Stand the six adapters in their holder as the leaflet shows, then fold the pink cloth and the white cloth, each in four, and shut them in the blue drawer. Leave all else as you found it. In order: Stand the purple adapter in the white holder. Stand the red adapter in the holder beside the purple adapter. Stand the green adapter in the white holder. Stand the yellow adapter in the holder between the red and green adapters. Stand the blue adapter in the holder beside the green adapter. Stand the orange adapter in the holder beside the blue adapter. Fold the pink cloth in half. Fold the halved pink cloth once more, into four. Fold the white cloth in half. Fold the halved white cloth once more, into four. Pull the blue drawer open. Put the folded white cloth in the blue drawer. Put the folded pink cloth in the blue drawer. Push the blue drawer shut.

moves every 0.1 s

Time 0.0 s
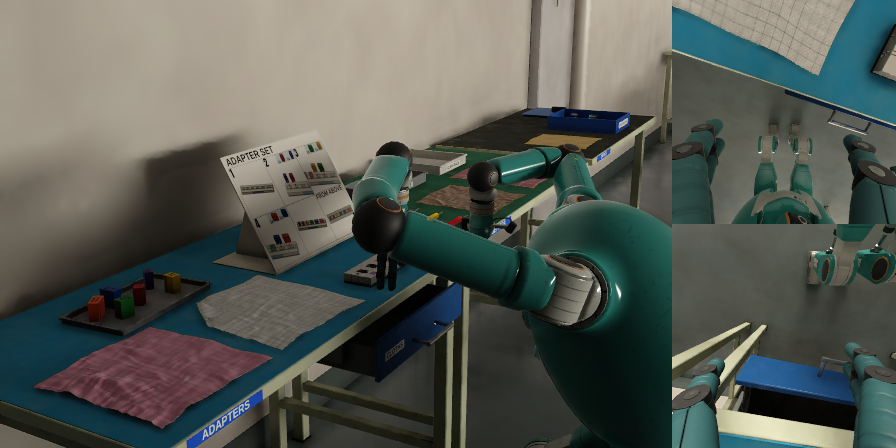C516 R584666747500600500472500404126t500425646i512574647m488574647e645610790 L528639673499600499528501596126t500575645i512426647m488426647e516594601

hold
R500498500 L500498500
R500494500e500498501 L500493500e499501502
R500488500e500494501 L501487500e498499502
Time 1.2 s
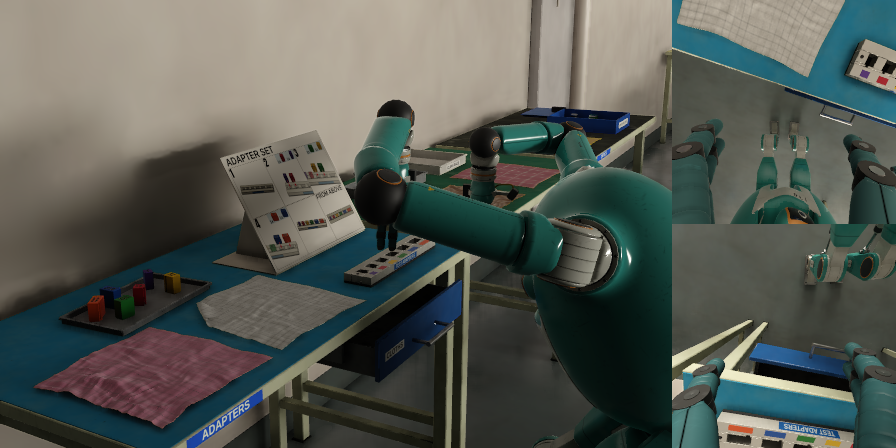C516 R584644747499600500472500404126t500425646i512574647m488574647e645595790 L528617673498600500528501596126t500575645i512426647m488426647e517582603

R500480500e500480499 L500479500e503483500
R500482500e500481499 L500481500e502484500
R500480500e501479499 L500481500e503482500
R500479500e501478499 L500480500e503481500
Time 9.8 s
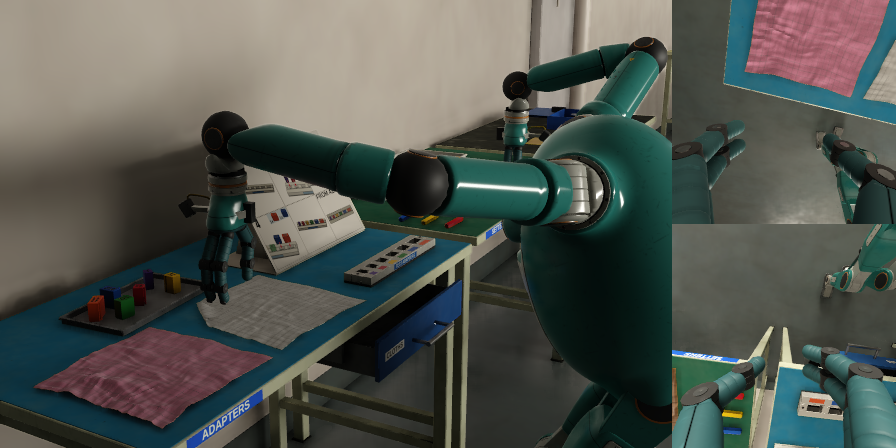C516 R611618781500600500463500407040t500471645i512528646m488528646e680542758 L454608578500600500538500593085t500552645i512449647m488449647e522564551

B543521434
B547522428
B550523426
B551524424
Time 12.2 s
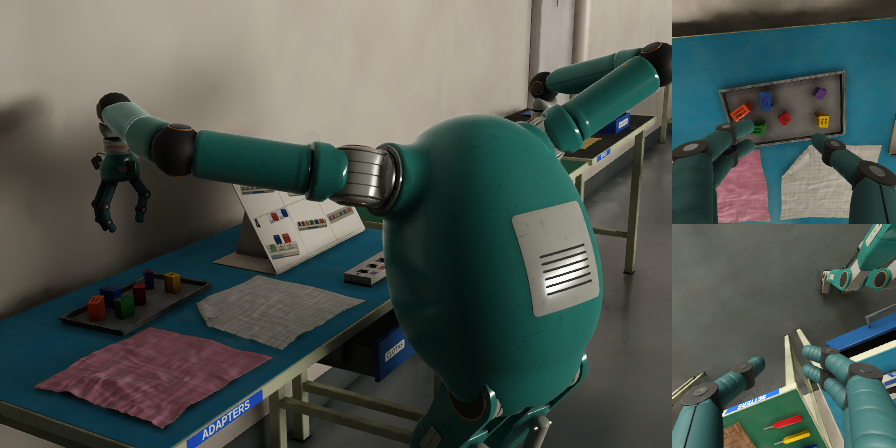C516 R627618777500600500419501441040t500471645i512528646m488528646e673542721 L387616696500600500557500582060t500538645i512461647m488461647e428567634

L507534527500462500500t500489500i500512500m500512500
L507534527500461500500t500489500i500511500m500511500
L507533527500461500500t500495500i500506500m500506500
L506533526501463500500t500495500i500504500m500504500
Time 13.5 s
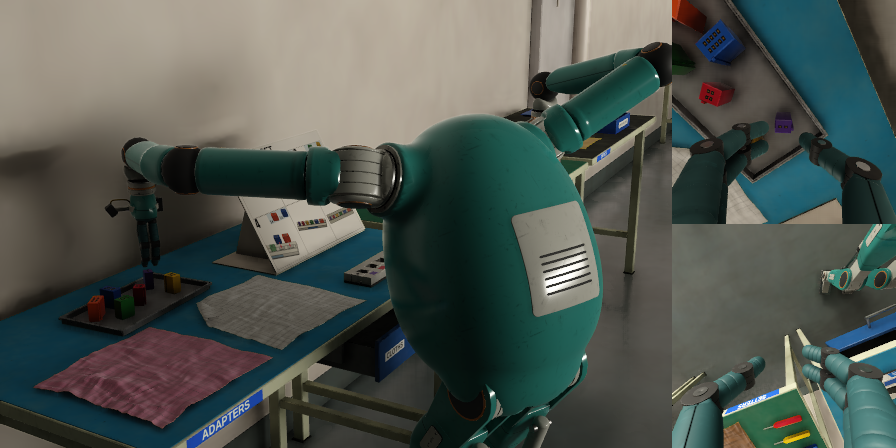C516 R627618777500600500419501441040t500471645i512528646m488528646e673542721 L392642717500600500462500592032t500525645i512476647m488476647e428580652

L498514499500499500500
L499516500
L499513500
L500511500
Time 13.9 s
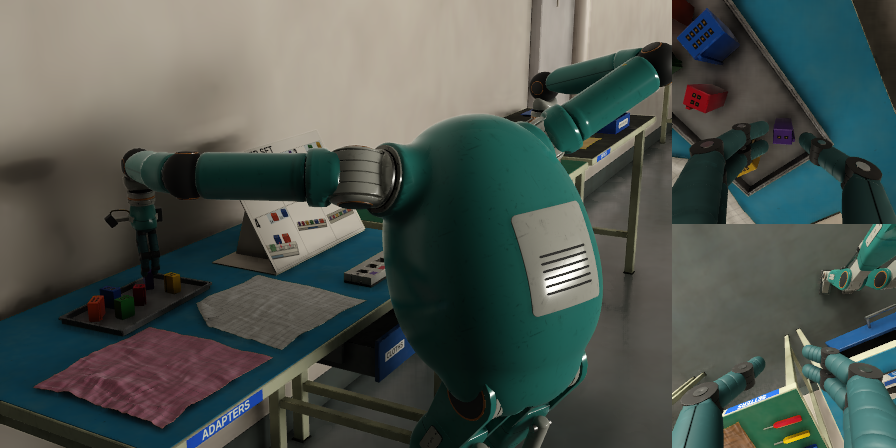C516 R627618777500600500419500441040t500471645i512528646m488528646e673542721 L391648716500600500461500592032t500525645i512476647m488476647e428582652

L500509500
hold
hold
Lt500496500i500505500m500505500
Lt500495500
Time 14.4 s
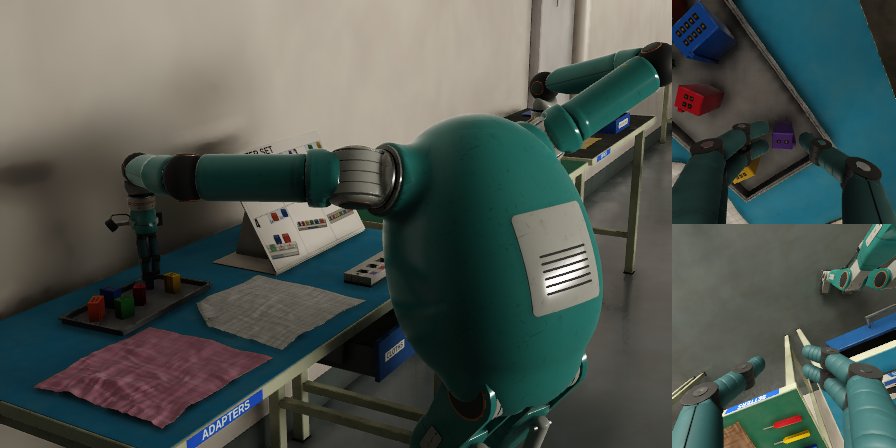C516 R627618777500600500419501441040t500471645i512528646m488528646e673542721 L392650717500600500461500592031t500524645i512476647m488476647e428583652

L500500500t500495500i500506500m500506500
Lt500495500i500506500m500506500
Lt500498500i500506500m500506500
Lt500498499i500502499m500502499
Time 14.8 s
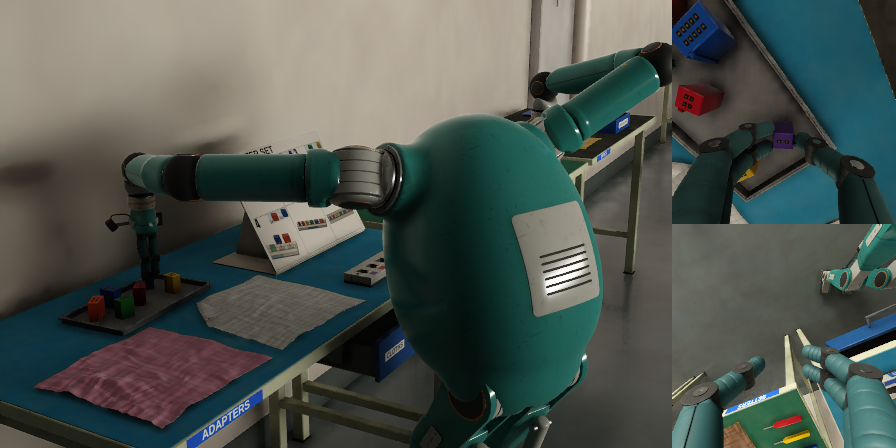C516 R627618777500600500419501441040t500471645i512528646m488528646e673542721 L392650717500600500461500592022t500521646i512482647m488482647e428583652

Lt500494498i500503498m500503498
Lt500490497i500504498m500505498
L500499500t500490497i500505498m500507498
L500493500i500506498m500508498
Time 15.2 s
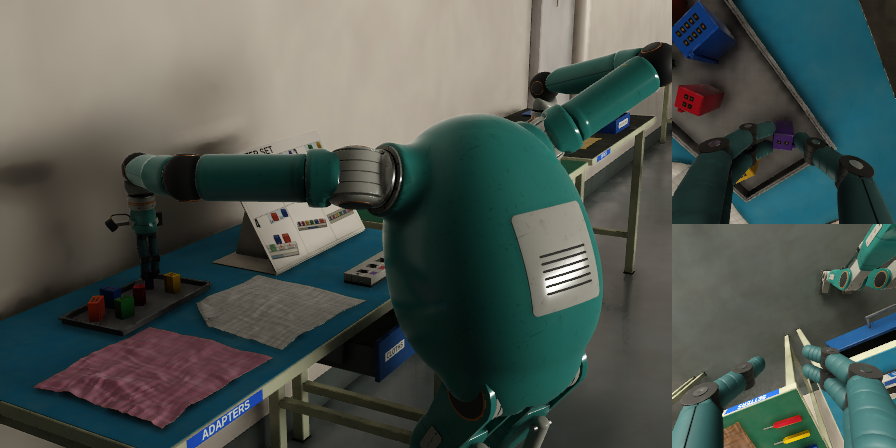C516 R627618777500600500419501441040t500471645i512528646m488528646e673542721 L392650716500600500461500592019t500519645i512483646m488481647e428583652

L500485501m500509497
L500476501
L500471500t500492497
L500474500e501484498
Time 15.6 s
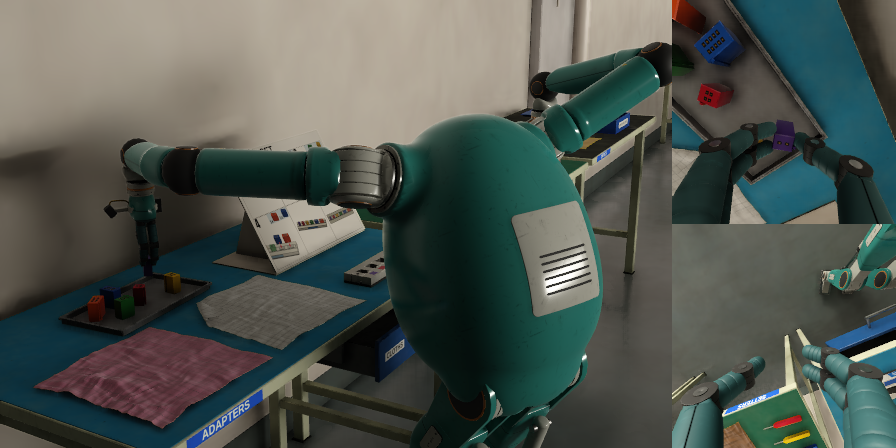C516 R627618777500600500419501441040t500471645i512528646m488528646e673542721 L391641717500600500461500592018t500518645i512484646m488482647e428579652

L500483500e501488500
L500491500e501495498
hold
hold
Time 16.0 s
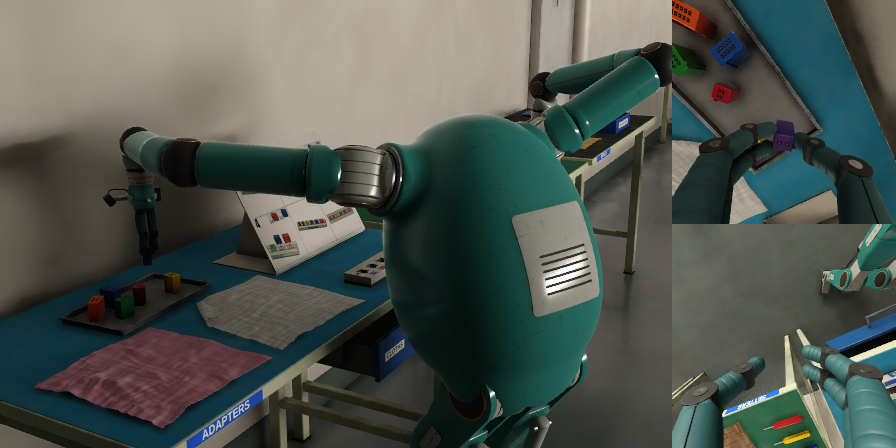C516 R627618777500600500419500441040t500471645i512528646m488528646e673542721 L392636717500600500461500592018t500518645i512484646m488482647e428576651

hold
hold
L510499501500505500500
L521497502500512500500
L535495502500519500500
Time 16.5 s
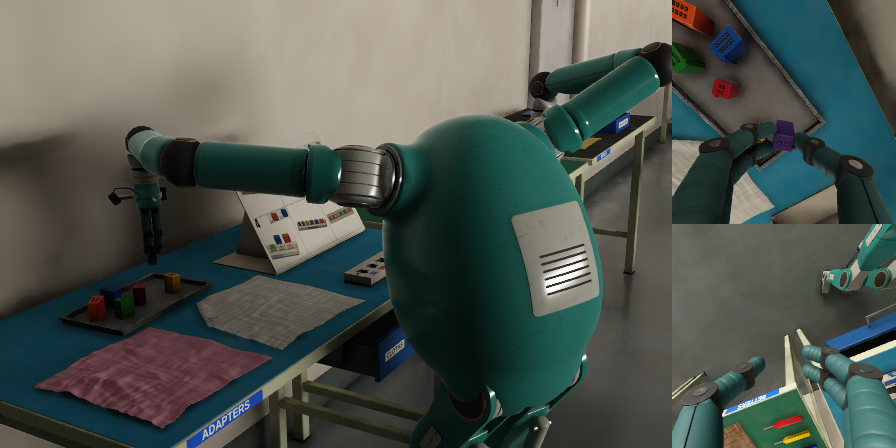C516 R627618777500600500419501441040t500471645i512528646m488528646e673542721 L396635717500600500469500595018t500518645i512484646m488482647e428575649

L547495503500526499500
L556495503500530499500
L560496503500532499500
L561497504500533499500
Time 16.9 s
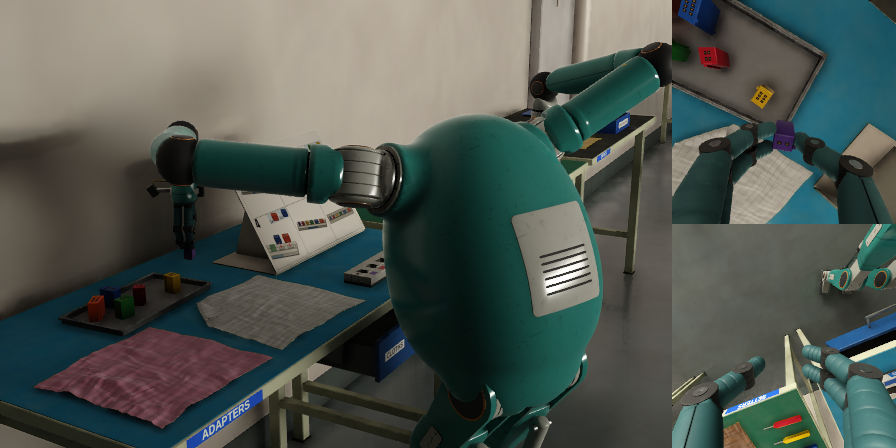C516 R627618777500600500419500441040t500471645i512528646m488528646e673542721 L419633718500600500512500599018t500518645i512484646m488482647e427573644

L561498504500534499500
L562498504500534499500
L563498504500534499500
L562499504500533499500e503499520
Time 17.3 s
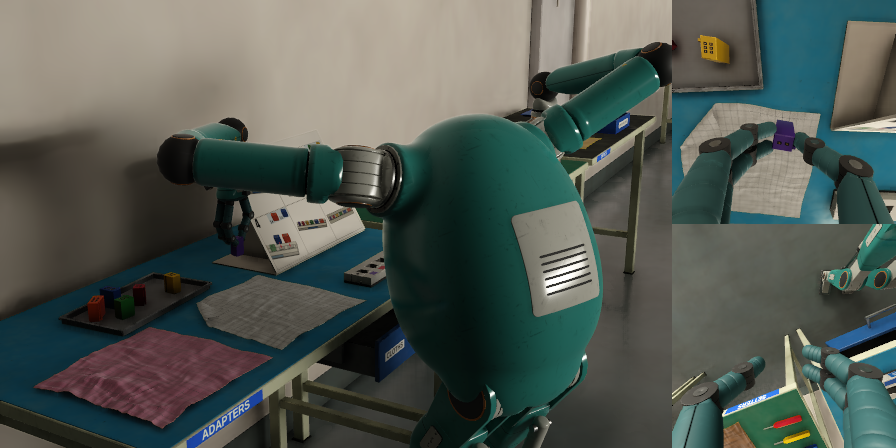C516 R627618777500600500419501441040t500471645i512528646m488528646e673542721 L446633719500600500559500581018t500518645i512484646m488482647e428574647

L561499505499533499500e504499525
L562499505499534499500
L562499505499534499500
L562499506499534499500
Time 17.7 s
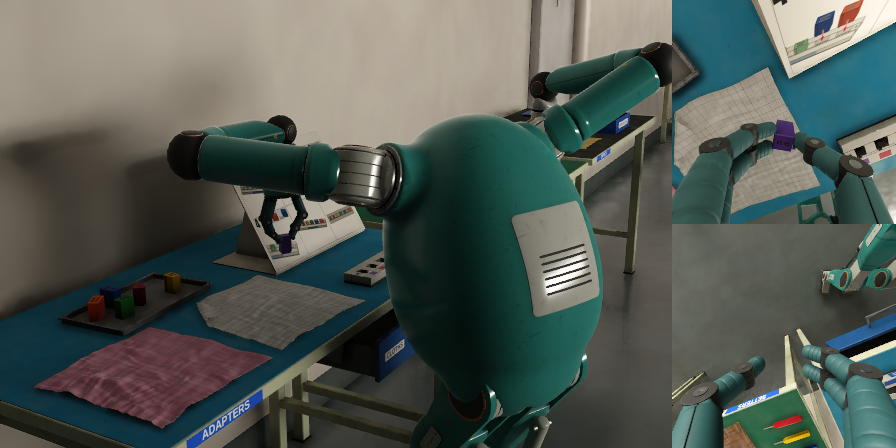C516 R627618777500600500419501441040t500471645i512528646m488528646e673542721 L473632721500600498591501541018t500518645i512484646m488482647e430574660

L562500506499534500500
L561503506499535500500
L560507506499534499500e525505546
L554515505500531499500
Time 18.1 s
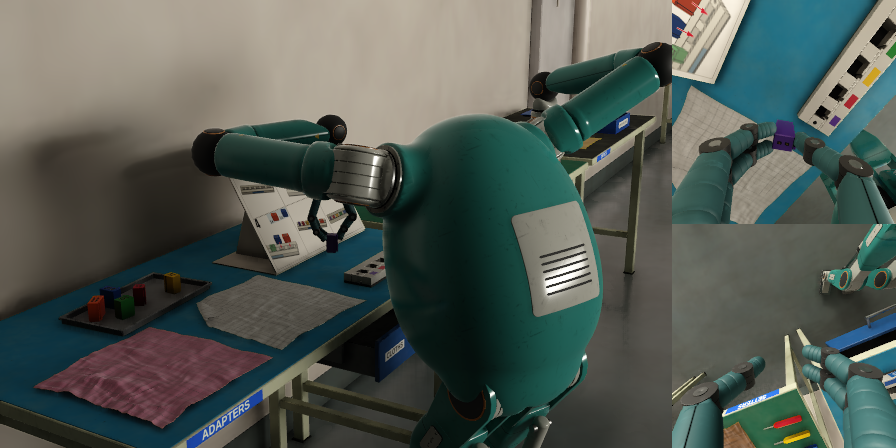C516 R627618777501600500419501441040t500471645i512528646m488528646e673542721 L499634723499600497600501490018t500518645i512484646m488482647e440577680

L546521504500527500500i500504499m500509497
L533520502500520500500
L520514502500512499500
L509507501500506499500
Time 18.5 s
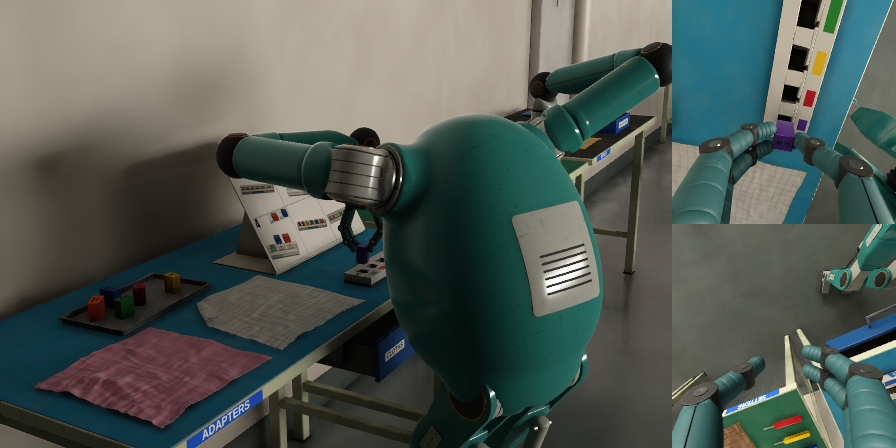C516 R627618777500600500419501441040t500471645i512528646m488528646e673542721 L514641724497600497592501460018t500518645i512484646m488482647e449582692

hold
L500500500
hold
hold
L497503500499499501500
